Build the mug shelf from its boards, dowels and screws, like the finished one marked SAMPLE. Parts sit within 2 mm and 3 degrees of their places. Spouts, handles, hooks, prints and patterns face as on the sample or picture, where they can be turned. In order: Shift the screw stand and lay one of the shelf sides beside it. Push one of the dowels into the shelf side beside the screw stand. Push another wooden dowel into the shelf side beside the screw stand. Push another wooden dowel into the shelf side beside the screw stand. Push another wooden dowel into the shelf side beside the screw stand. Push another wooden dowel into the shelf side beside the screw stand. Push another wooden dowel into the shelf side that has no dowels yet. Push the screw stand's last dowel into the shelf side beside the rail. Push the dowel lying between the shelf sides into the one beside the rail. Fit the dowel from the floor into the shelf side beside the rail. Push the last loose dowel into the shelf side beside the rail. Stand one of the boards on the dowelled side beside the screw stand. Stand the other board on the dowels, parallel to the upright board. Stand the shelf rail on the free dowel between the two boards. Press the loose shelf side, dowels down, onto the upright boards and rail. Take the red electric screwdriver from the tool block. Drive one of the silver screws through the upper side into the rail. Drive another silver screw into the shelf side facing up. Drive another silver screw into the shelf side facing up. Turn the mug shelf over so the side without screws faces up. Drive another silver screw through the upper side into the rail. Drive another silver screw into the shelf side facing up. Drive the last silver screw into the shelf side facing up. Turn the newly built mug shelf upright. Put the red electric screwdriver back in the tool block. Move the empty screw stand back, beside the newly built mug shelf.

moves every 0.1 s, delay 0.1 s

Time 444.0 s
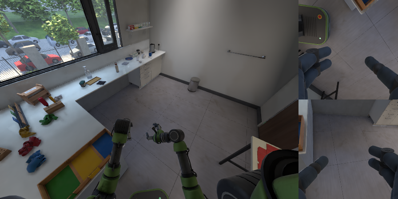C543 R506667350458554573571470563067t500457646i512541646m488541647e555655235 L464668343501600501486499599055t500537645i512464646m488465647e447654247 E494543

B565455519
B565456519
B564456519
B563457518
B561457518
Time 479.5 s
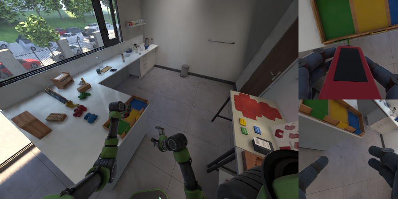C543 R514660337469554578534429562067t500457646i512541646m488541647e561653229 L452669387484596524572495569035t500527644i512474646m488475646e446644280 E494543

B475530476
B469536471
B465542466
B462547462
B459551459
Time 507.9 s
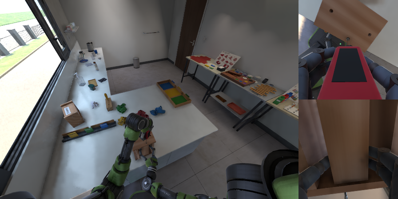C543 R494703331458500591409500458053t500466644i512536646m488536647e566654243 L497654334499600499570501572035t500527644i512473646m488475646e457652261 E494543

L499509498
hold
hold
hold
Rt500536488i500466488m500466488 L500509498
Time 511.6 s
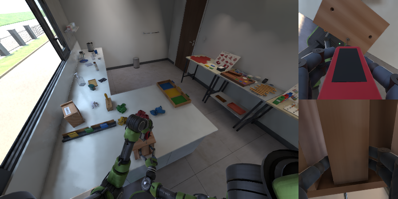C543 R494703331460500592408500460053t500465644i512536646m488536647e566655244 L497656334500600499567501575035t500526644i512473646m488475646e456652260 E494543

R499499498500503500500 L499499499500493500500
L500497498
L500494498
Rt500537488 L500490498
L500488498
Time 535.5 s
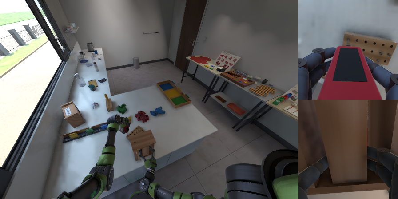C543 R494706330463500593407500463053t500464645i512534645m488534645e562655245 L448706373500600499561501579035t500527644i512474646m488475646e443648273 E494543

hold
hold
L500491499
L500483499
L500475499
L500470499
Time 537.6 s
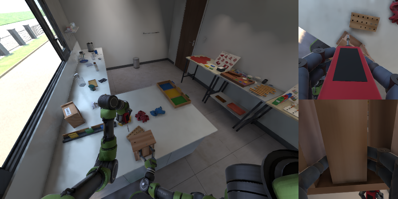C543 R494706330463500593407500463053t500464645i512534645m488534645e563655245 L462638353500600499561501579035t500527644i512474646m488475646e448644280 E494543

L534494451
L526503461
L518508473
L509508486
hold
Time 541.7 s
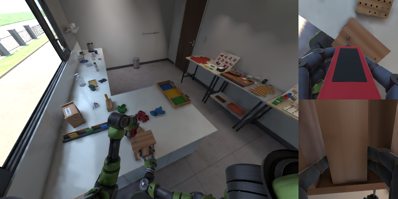C543 R494706331464500593407500464053t500464645i512534645m488534646e562655246 L474653337500600500560500580035t500527644i512473646m488475646e450653259 E494543

L499508498
L499508498
L499508498
L500508498
L500508498
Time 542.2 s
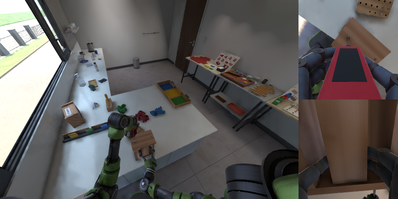C543 R494706331464500593407500464053t500464645i512534645m488534646e562655246 L474654337500600500560500580035t500527644i512473646m488475646e450653258 E494543

L500509498
hold
L499508498
L499509498
hold
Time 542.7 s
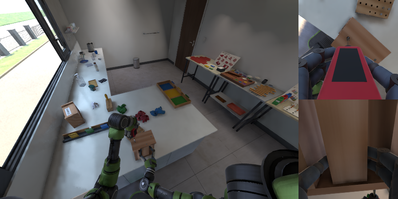C543 R494706331464500593407500464053t500464645i512534645m488534646e562655246 L474654337500600500559500580035t500527644i512473646m488475646e450653258 E494543

hold
L499509498
hold
hold
L500508498
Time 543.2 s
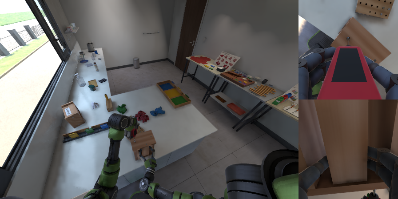C543 R494706331464500593407500464053t500464645i512534645m488534646e562655246 L474655337500600500559500581035t500527644i512473646m488475646e450653257 E494543

L500509498
hold
L499508498
L499508498
L499509498
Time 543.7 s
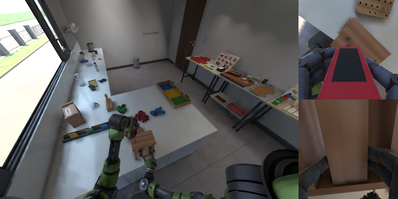C543 R494706331464500593407500464053t500464645i512534645m488534646e562655246 L474656338500600500559500581035t500527644i512473646m488475646e450653257 E494543

hold
L499509498
hold
L499509498
hold
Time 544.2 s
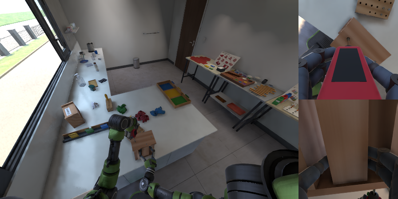C543 R494706331464500593407500464053t500464645i512535646m488535646e562655246 L474656338500600500559500581035t500527644i512473646m488476646e450653256 E494543

L499509498
hold
L499509497
Rm500468489
L499509497
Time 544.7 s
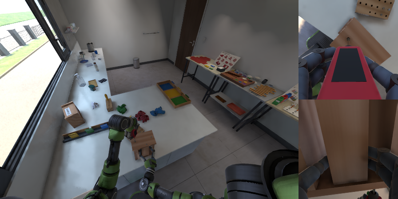C543 R494706331465500594406500465053t500465645i512535646m488535646e561655246 L474657338500600501559499581035t500527644i512474646m488476646e449653256 E494543

hold
L500509498
L500509497
L499509497
L499509497
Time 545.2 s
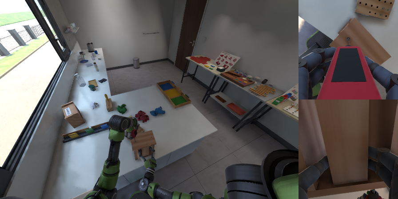C543 R494706331465500594406500465053t500465645i512535646m488535646e561655246 L474658338500600501558499581035t500527644i512474646m488476646e449653255 E494543

L499509497
L499510497t500464483i500530489m500528489
hold
hold
L499509497
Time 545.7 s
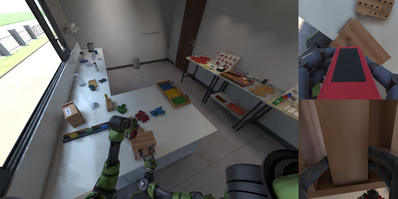C543 R494706331465500594406500465053t500465645i512535646m488535646e561655246 L474658338501600501558499581035t500527644i512474646m488476646e449654255 E494543

L499509497
L499510497
hold
hold
L500509497
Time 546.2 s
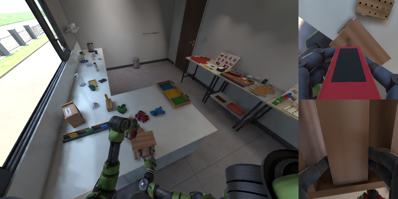C543 R494706331465500594406500465053t500465645i512535646m488535646e561655246 L474659338501600501558498582035t500527644i512474646m488476646e449654254 E494543

L500510497
hold
hold
L499510497
hold
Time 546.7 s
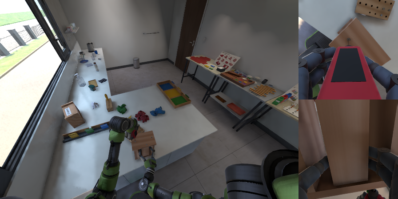C543 R494706331465500594406500465053t500465645i512535646m488535646e561655246 L474659338501600502558498582035t500527644i512474646m488476646e449654254 E494543

hold
L499510497
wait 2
L500507497497499501500
L500504497497494501500
L500502497497491501500
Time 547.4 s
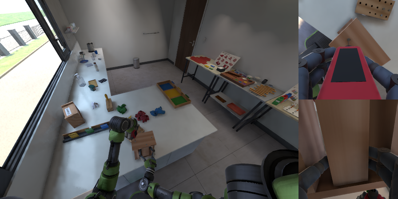C543 R494706331465500594406500465053t500465645i512535646m488535646e561655246 L474660338501600501557498582035t500528644i512474646m488476646e449654254 E494543

L499500497498491501500
L499497497498494501500
L499495497
L500491497
L500488497
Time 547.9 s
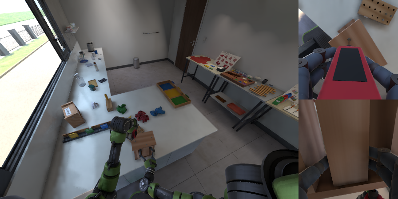C543 R494706330464500593407500464053t500465645i512535646m488535646e562655245 L474659337501600500546499589035t500528644i512475646m488476646e450654253 E494543

L500490497
Lm500529488
hold
hold
hold
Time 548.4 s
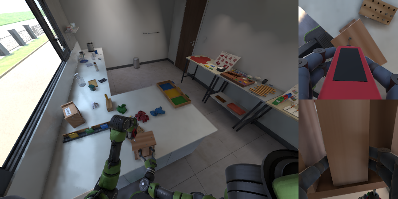C543 R494706331464500593407500464053t500465645i512535646m488535646e562655245 L474656337500600499547501588035t500527644i512474646m488476646e450653255 E494543

hold
hold
hold
hold
hold
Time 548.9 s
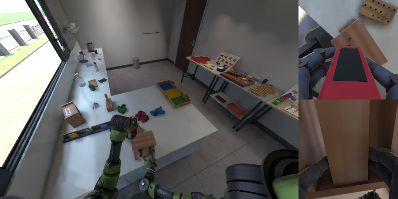C543 R494706331464500593407500464053t500465645i512535646m488535646e562655245 L474656337500600499547501588035t500527644i512474646m488476646e450653255 E494543

hold
R500499499 L500498499
Re503504499 Le501503504
Re506509497 Le502508508
Re509514496 Le503512511
Re510515496 Le503513513
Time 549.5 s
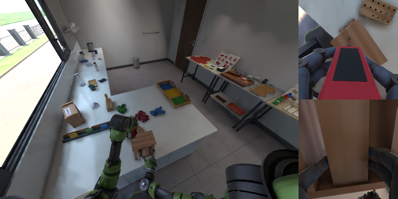C543 R494705330463500593407500463053t500465645i512535646m488535646e563655245 L474655337500600499547501588035t500527644i512474646m488476646e450653256 E494543

R500500499e508513497 L500499499e503511511
hold
hold
hold
hold
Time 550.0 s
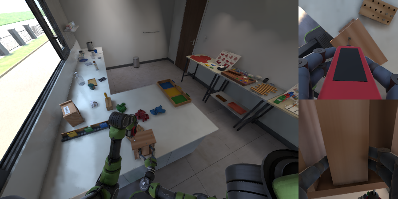C543 R494700330463500593407500463053t500465645i512535646m488535646e566654243 L474650337500600499547501588035t500527644i512474646m488476646e451652260 E494543

L500497507
L500496517500499500500
L499493534500497500500
R499500499 L499492548500496500500
R492499497500499500500 L498489559500495500500
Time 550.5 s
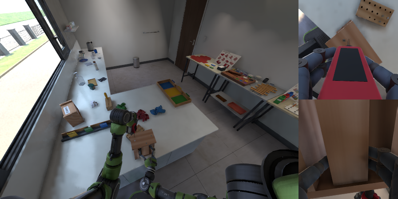C543 R494700331463500593407500463053t500465645i512535646m488535646e566655244 L474649344500600499545501589035t500527644i512474646m488476646e452651264 E494543

R482499493 L498488565501495500500
R467499489500497500500 L498489568501495500500
R453500484500495500500 L497492567501495500500
R443502481500494500500t500542483i500472492m500471492 L496504564501495500500
R440504478499494500500 L495520558501495500500
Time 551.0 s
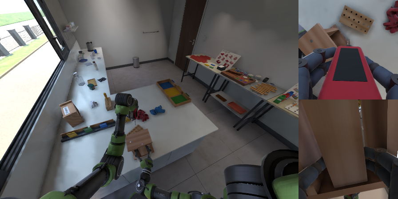C543 R484698328462499592408501462054t500459646i512529645m488532645e559655246 L473646371500600498539502592035t500527644i512474646m488476646e453642285 E494543

R440506476498494500500 L495540542
R442508476498493501500 L496555526
R443508476497493502500 L497565511502499499500
R443507476497493503500 L498569504
R441505474495493506500 L499567500
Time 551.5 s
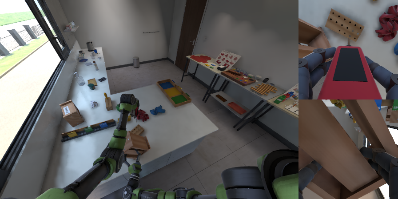C543 R463699320457499590410508457065t500451644i512526645m488541647e544654250 L473665386500600498535502594035t500527644i512474646m488476646e454638291 E494543

R440503473494493509500 L498563498501500500500
R443502474492493513500t500556484m500461489 L498551497
R452499479491493517500 L497538497
R478495492487494526500 L498521498
R507490505483495533500
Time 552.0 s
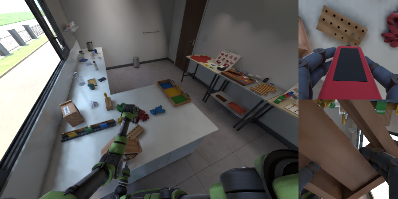C543 R444699311452500588413510452068t500449644i512526645m488542647e525650250 L473687386500600499535501594035t500527644i512474646m488476646e453641285 E494543

R532489516481496538500
R544489520481496540500
R549491522482498539500t500547485i500472490m500462489
R551495523483499536500t500539487i500465488m500470491
R552502523484500534500
